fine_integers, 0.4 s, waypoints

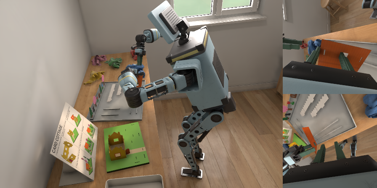R 494 -135 214, 0 45 -89, -12 -88 -45, 30. L 464 19 162, -5 -75 -66, 1 66 -75, 60. Base. Camera -99 1396 1036, 30 -77 -57, -95 -30 -10
49410,-13538,21390,-26648,1631,327,3039,46403,1899,16169,-390,-28270,12764,5951,0,0,0

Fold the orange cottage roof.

50159,-12558,21058,-26226,1059,-261,3039,43797,-2591,18412,-1299,-26856,15381,4952,-6,7,1
